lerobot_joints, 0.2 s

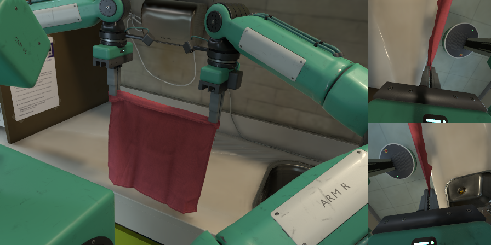R joints 120 37 -88 99 118 -105 -19, 519 -153 342, 0 0 -100, 100 -7 0, 3. L joints 120 34 -88 98 118 -104 -18, 520 132 342, 0 0 -100, -100 -7 0, 3. Torso joints 592. Camera -79 -339 606, 83 36 -42, 43 -90 8
{"right_j1.pos": 120.1, "right_j2.pos": 36.6, "right_j3.pos": -88.4, "right_j4.pos": 99.5, "right_j5.pos": 117.6, "right_j6.pos": -104.7, "right_j7.pos": -19.0, "right_grip.pos": 3, "left_j1.pos": 120.0, "left_j2.pos": 34.1, "left_j3.pos": -88.3, "left_j4.pos": 98.4, "left_j5.pos": 117.8, "left_j6.pos": -103.8, "left_j7.pos": -17.7, "left_grip.pos": 3, "t1.pos": 591.6}

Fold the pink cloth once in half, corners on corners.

{"right_j1.pos": 120.1, "right_j2.pos": 36.6, "right_j3.pos": -88.4, "right_j4.pos": 99.5, "right_j5.pos": 117.6, "right_j6.pos": -104.7, "right_j7.pos": -19.1, "right_grip.pos": 4, "left_j1.pos": 120.0, "left_j2.pos": 34.1, "left_j3.pos": -88.3, "left_j4.pos": 98.4, "left_j5.pos": 117.8, "left_j6.pos": -103.8, "left_j7.pos": -17.7, "left_grip.pos": 4, "t1.pos": 591.7}
